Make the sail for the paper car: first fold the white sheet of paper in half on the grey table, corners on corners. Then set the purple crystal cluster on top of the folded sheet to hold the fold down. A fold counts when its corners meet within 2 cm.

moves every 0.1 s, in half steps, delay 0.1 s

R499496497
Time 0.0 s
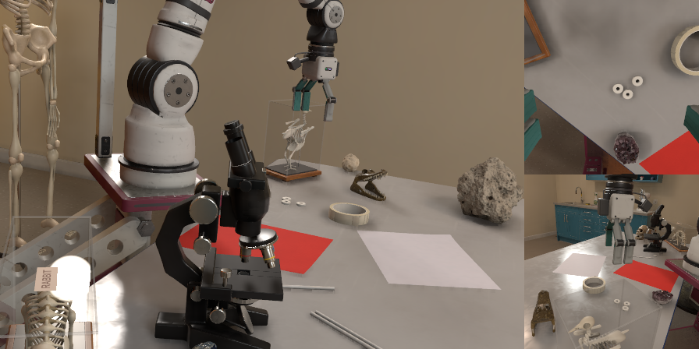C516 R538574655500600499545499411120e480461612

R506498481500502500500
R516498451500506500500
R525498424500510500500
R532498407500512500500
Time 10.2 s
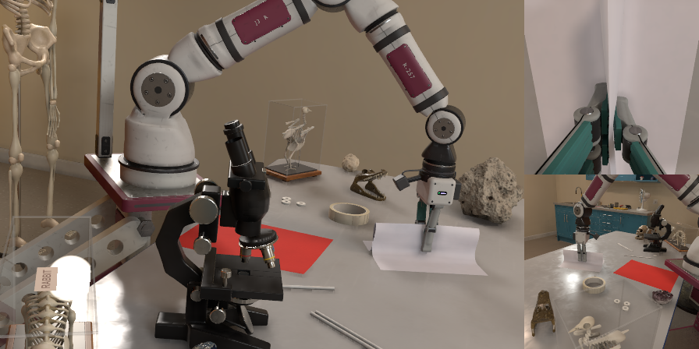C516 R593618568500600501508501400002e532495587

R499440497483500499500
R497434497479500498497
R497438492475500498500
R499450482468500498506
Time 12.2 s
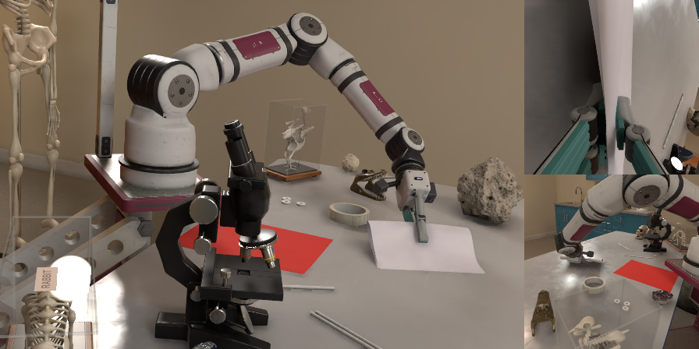C516 R592618575507558419504419442005e524527653

R500482506519500501537
R498478510533500503500
R497482518543500505529
R497488527550500506500
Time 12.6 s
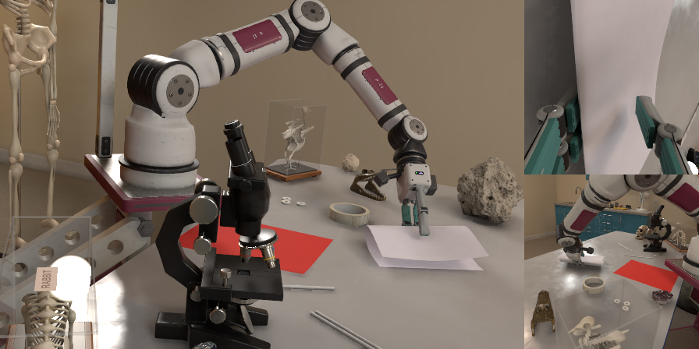C516 R592615578506572430506430429047e525518648

R497492533552500505528
R495490537552500505500
R497486544550504504530
R496476555548510500500
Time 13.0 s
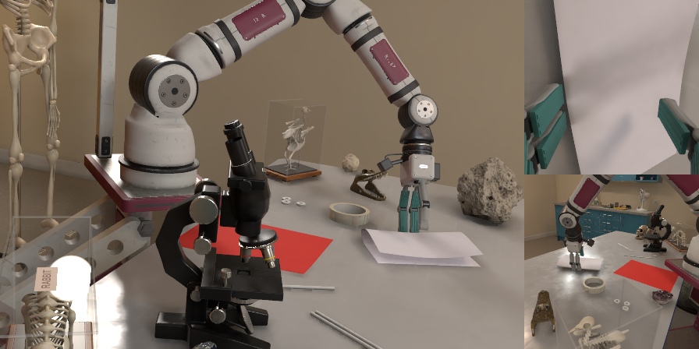C516 R591614586503592462507462408086e526499627

R494470560541520500518
R492468555531534498500
R495470548523544497505
R495474533516548498500
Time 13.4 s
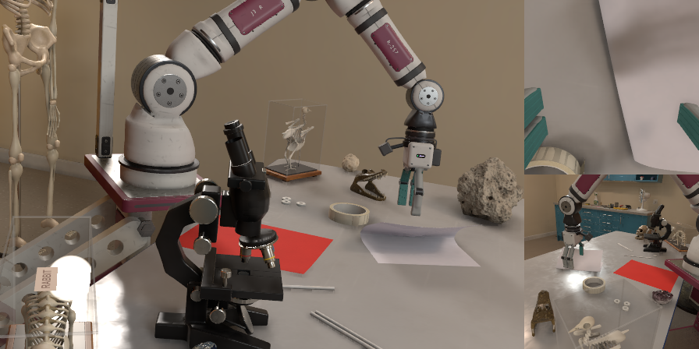C516 R590609598500599487487488402114e524490615

R496480516512550498500
R497482503509552499500
R498484495504550500500
R500484494503550499500
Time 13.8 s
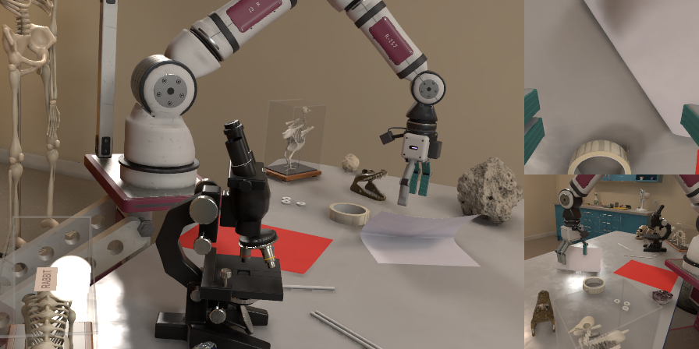C516 R590605601499600495451495413116e523488615

R499484491503550499500
R499486491503550499500
R499486491503550499503
R499486491503550499500
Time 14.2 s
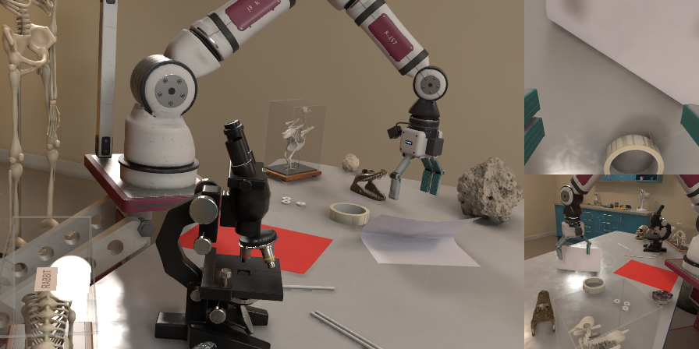C516 R590602599499600497421497439116e522488616

R499484491501550498500
R499486491501550498500
R498486488503548499500
R498488490503542499500e499504513
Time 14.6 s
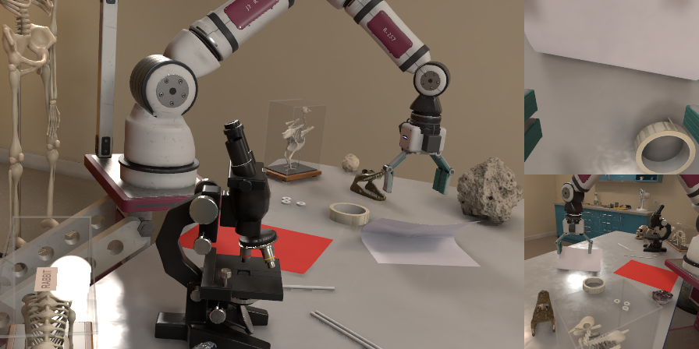C516 R591600597500600499404499474119e521488618

R498490495503532499500
R499494497500516500500
hold
hold
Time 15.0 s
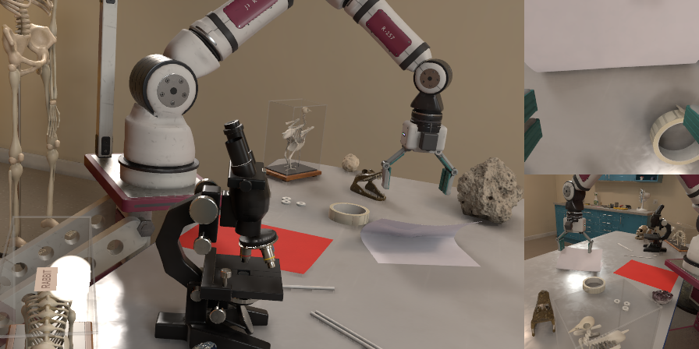C516 R591599596500600500400500493119e521489620

hold
R494520504500496500500
R490546509500492500500
R491558507500492500500
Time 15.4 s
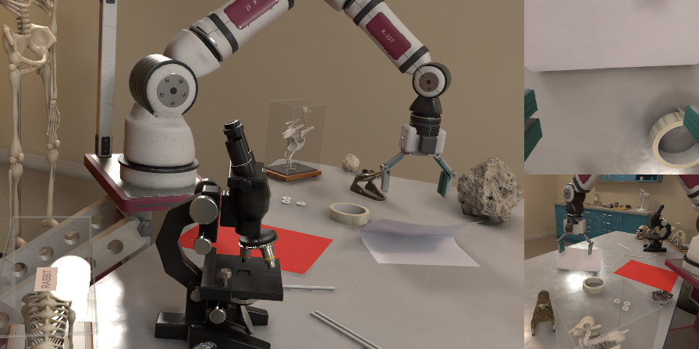C516 R590602597500600500400500490119e521489620

R491550501501494498500
R495538487501494498500
R501524472
R503518467
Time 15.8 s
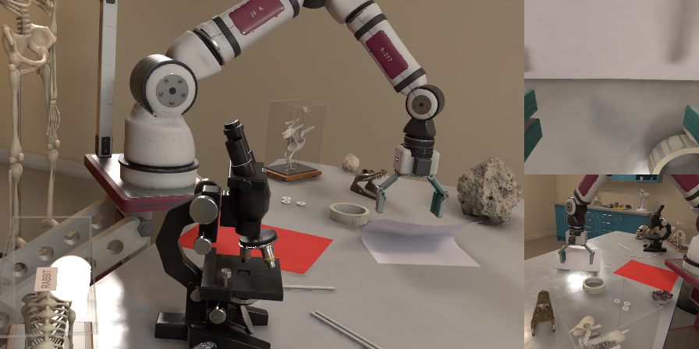C516 R589613595500600500401500485119e526494620

R502516468
R502518475
R502522479
R503522484
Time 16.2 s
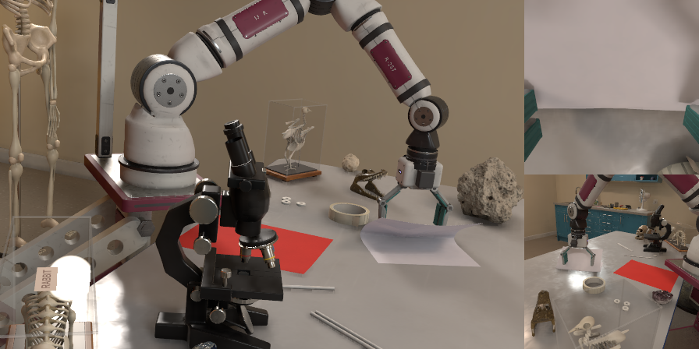C516 R590618589500600500401500485119e529497616

R501520487
R499520493
R500520496
R498518499
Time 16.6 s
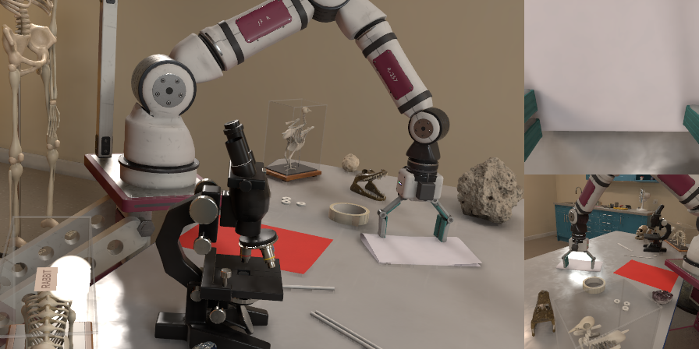C516 R590624587500600500401500485119e532500614

R498516499
R498508499
hold
hold
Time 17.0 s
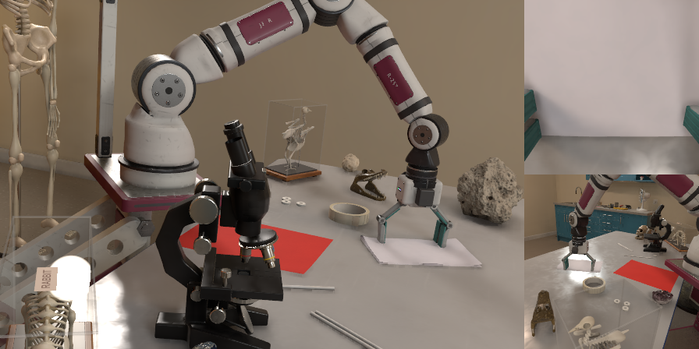C516 R590626587500600500401500485120e534502613

hold
R498468499
R498434499
R495410502500498500500
R487404505499494502500
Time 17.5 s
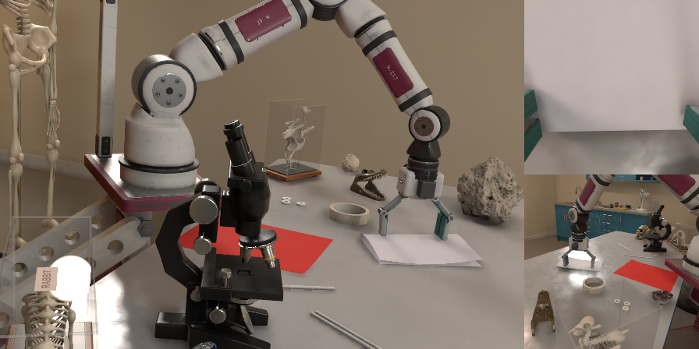C516 R590620587500600500401500485119e531498614

R465414511502480505500
R444432520503466508496
R431456525505458509500
R426478527504454510497
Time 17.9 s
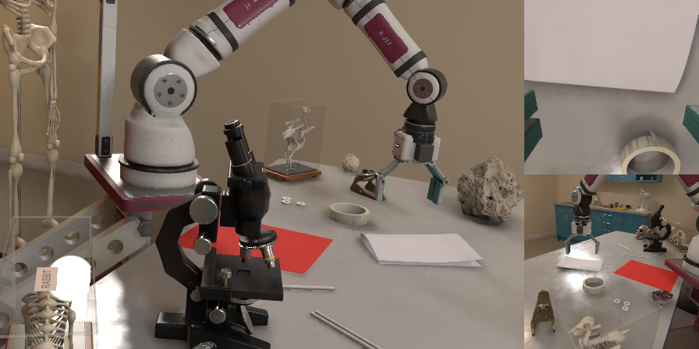C516 R583602590497600501404498471116e520485614

R424490527504452510500
R423494528504452510497
R425494529504454510500
R425494529504454512500
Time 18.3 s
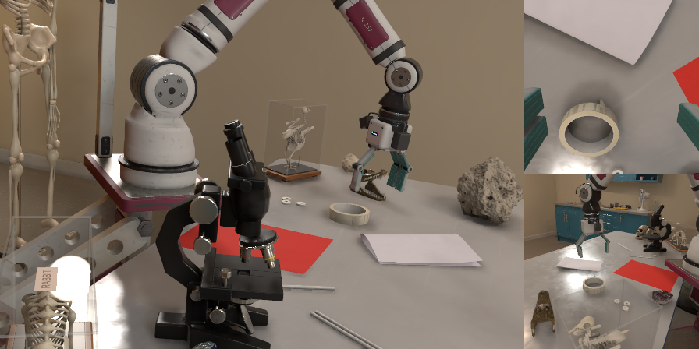C516 R567599596489599502421493439110e511477612

R426494527504452510500
R424494527504452510496
R424494527504454510500
R423494528504454510497
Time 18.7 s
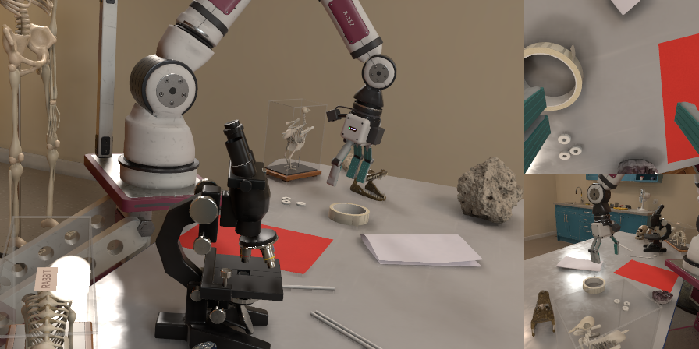C516 R551598602481598500449490415106e504472612

R424492527504454510500
R426494527504454510500
R426494527504454510500
R424494527504454510496
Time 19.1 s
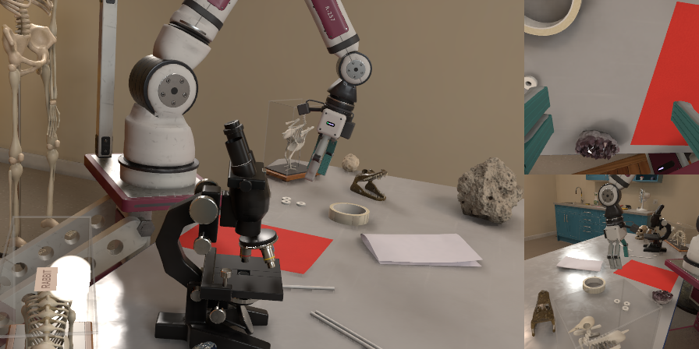C516 R534598609475597495483491402103e496468612

R426494526504454510500
R424494527504454512497
R424496527504454510500
R423500528504454510500
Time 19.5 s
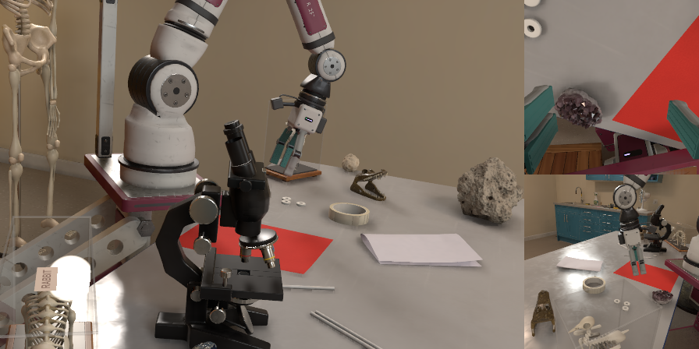C516 R518597615470595488519494402096e489465613

R423512528504460510500
R422524526503466508500
R439536520502480505500
R457540515
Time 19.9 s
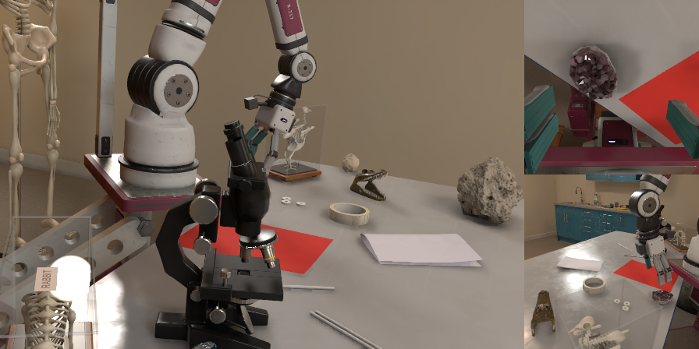C516 R501600622469593481549499413096e485464616

R477526508
hold
hold
hold
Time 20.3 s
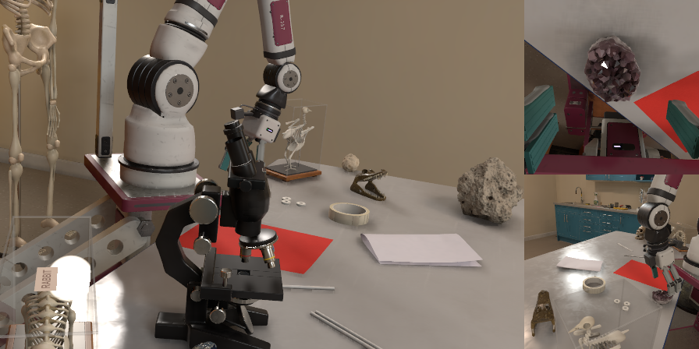C516 R495606624468593480552500415096e488467621

hold
hold
R501498498
hold
R501498498
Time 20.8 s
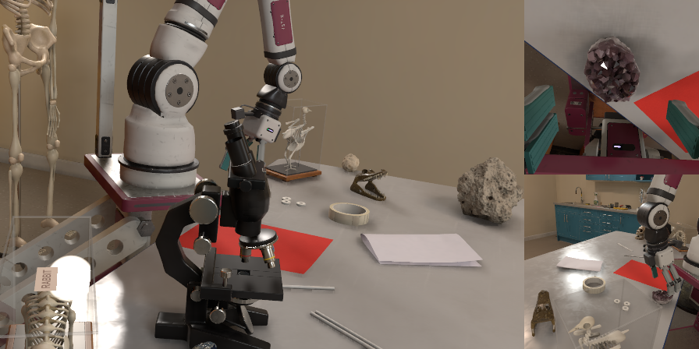C516 R495606624468593481552500414096e488467621

hold
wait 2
R496508498500490500496
R496522498500480500489
R496532498500478500500
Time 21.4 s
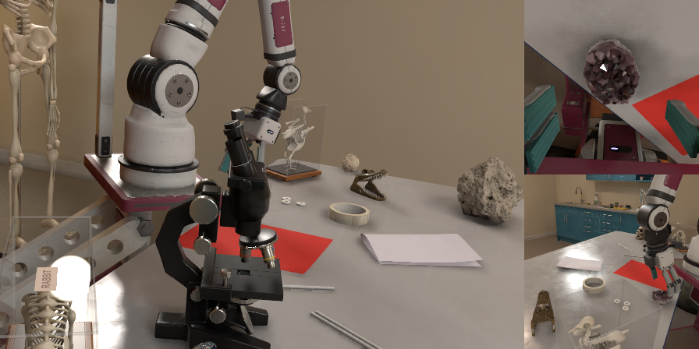C516 R495608624469593479556500417089e489467622

R498536499501482498495
R498536499501490498500
R498530499500498500460
R501520498
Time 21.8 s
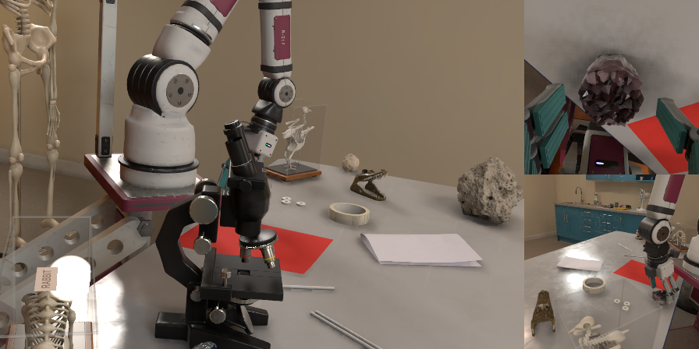C516 R495616624471593476565500424077e494473629

R501510498
hold
hold
R504474495e477482488
R512442492
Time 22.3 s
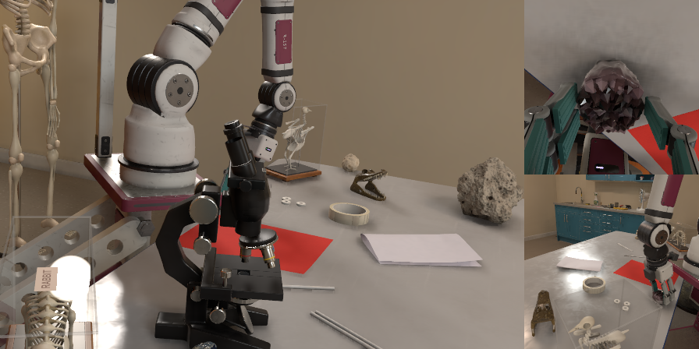C516 R495618624471592476564500423060e497475630

R521420487
R536418482500504500500
R557436472500508500500
R577462461500512500500
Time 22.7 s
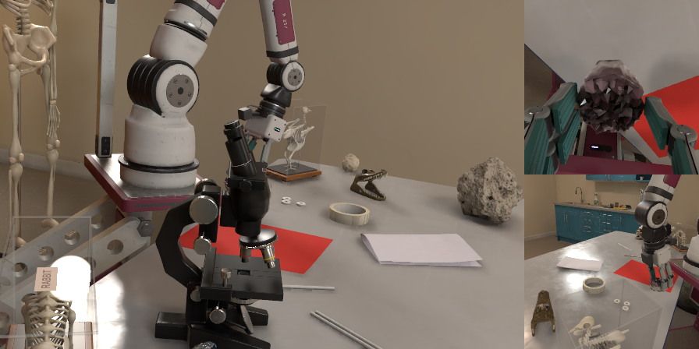C516 R500603621471593477563500423060e486465619

R588482457499516502500
R590492455498516499500
R593498454498514499500
R593498454500514500500
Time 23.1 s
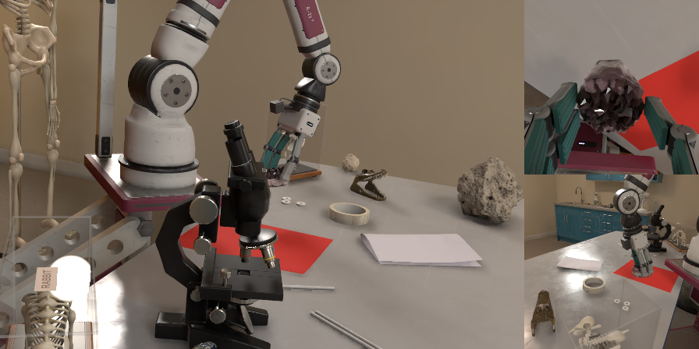C516 R519599612468593480554500416060e493467614

R592496456501516498500
R592496456499516497500
R593496454499516497500
R593496454500516500500
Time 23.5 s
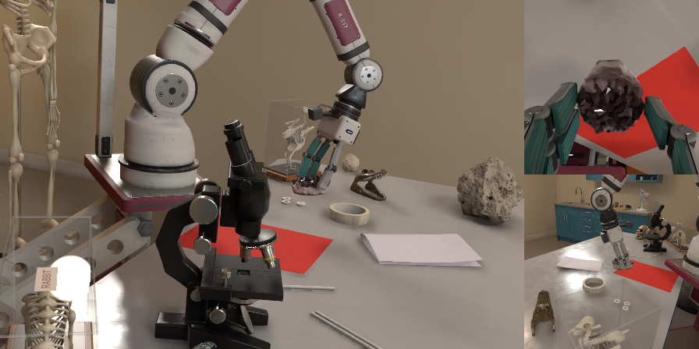C516 R539599602466593484544500410060e505473612

R590496455500514500500
R590496455501514498500
R590496455501516498500
R590496455501516498500
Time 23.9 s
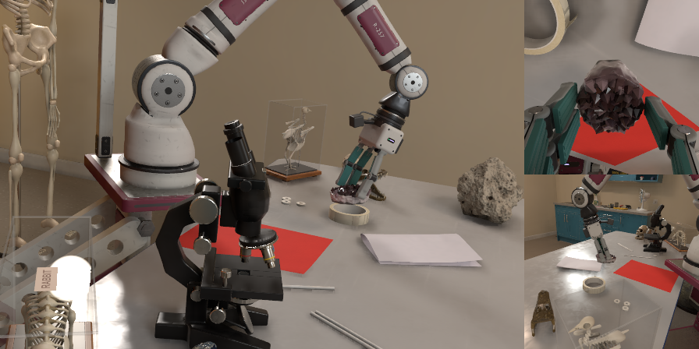C516 R560599592464593488533500406060e518481607

R589498457499516497500
R588502457498514499500
R582514461500512500500
R571528465501508498500
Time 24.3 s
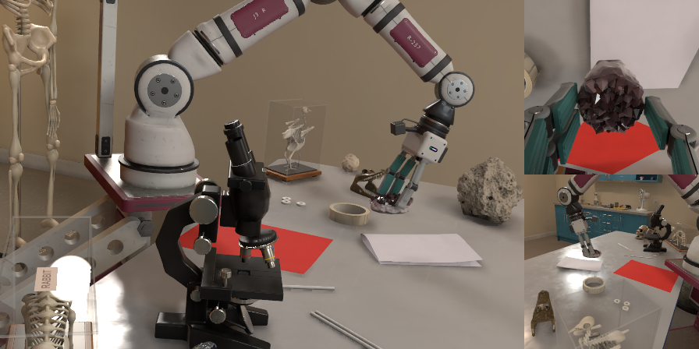C516 R580599582463593492522500402060e530494601

R552538474
R535538484
R518524493
hold
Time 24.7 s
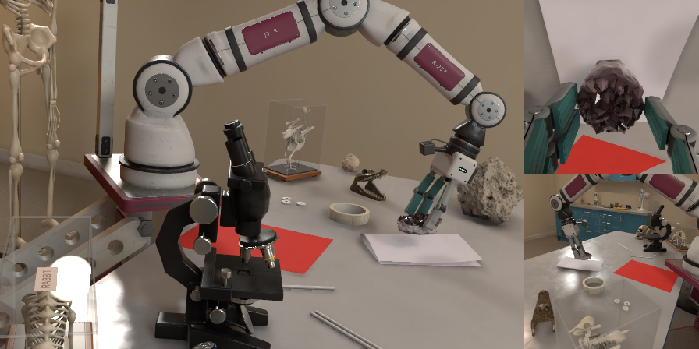C516 R593608576463593493518500402060e540508596

hold
R497494501500502500500
R497494501
hold
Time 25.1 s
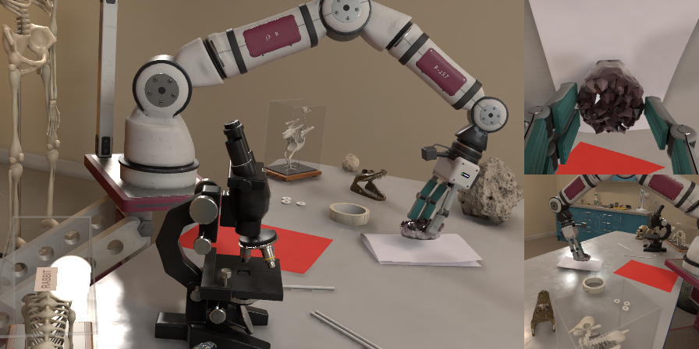C516 R594609575463593494518500402060e540509596

hold
hold
R497494501
hold
R497494501
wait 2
R498512499
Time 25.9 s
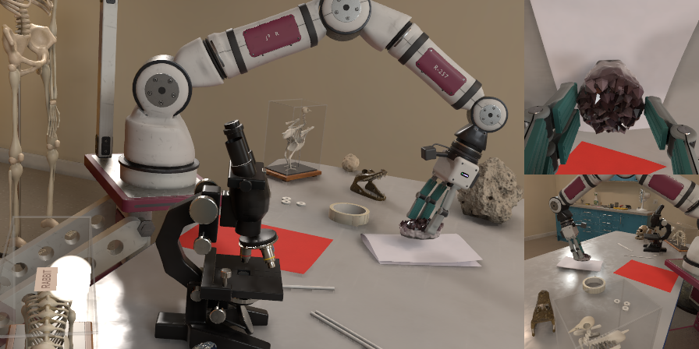C516 R593609576463593494517500401060e540509596

R498530499
R497534501
R498524499
R498516499
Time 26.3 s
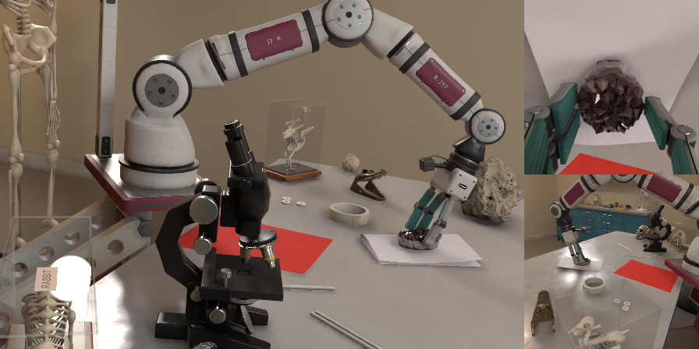C516 R593615576463593494517500402060e542512596

R498510499
R499502502
hold
hold
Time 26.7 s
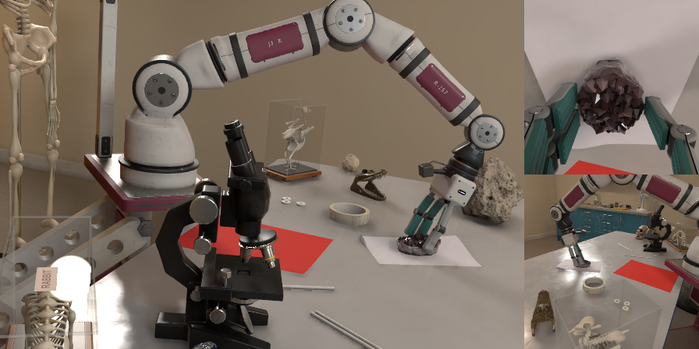C516 R593618576463593493517500402060e543514596

hold
R496500498500500500518
hold
hold
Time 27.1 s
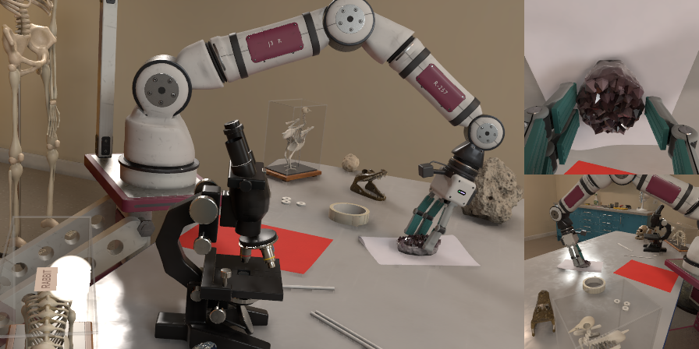C516 R593618576463593493517500402067e543514596

hold
R500494500500500500504
R500476500
R502454501500500500507
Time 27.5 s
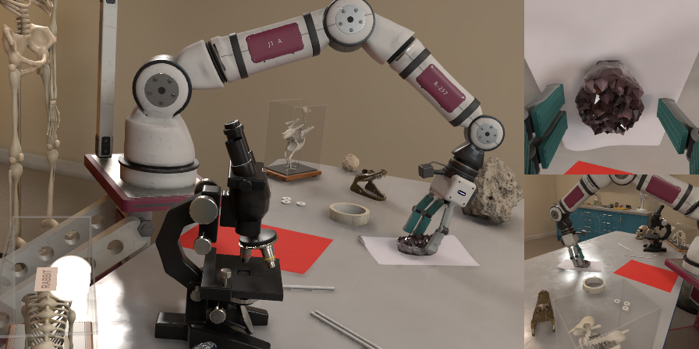C516 R593618576463593493517500402082e543514596

R502432501
R502422501500500500511
R502414501
R500410500500500500512e479464504
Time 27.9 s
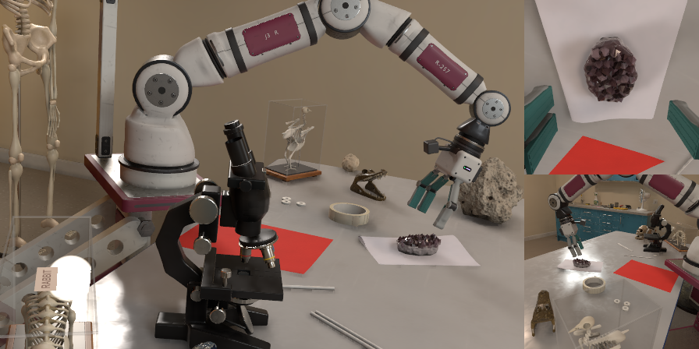C516 R594603576463593493517500402100e540508596

R498408499e482468506
R497410501500500500507
R496422498
R497442501
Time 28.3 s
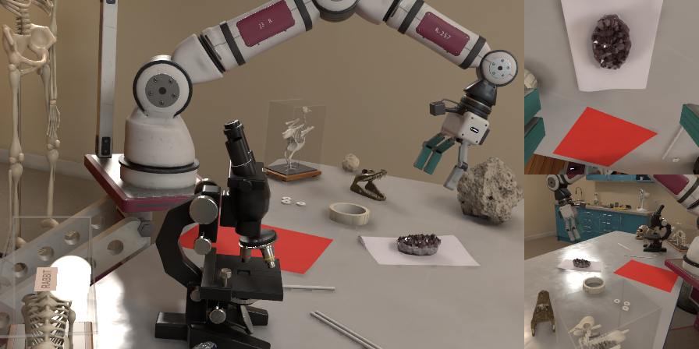C516 R594584576464593493517500401115e535500596

R498464499
hold
R498496499
hold
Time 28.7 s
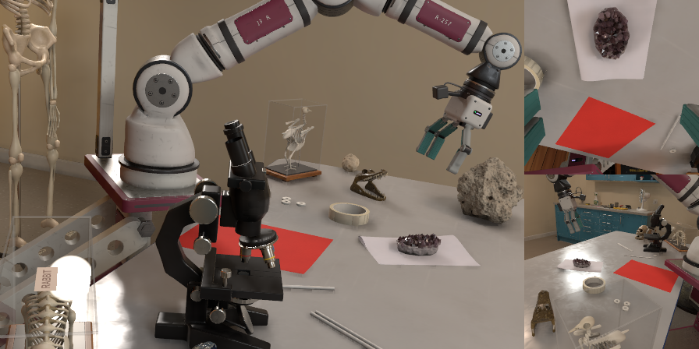C516 R594578576464593493517500401115e533497596

hold
hold
hold
hold
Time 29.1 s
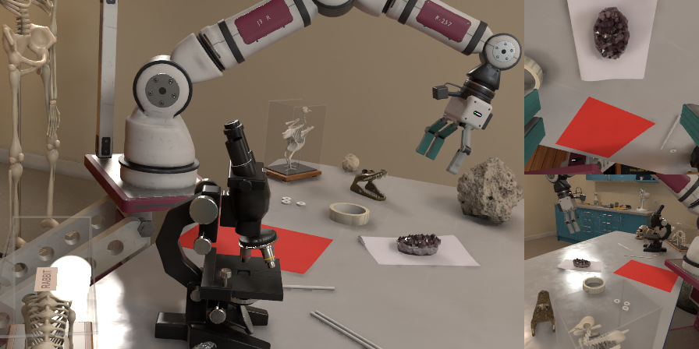C516 R594578576463593493517500401115e533497596

hold
hold
hold
hold
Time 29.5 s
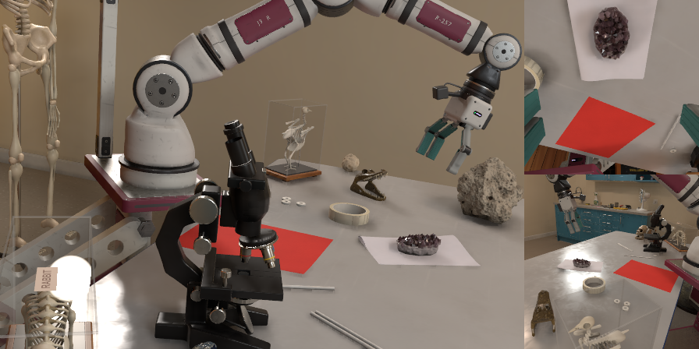C516 R594578576463593493517500401115e533497596

done
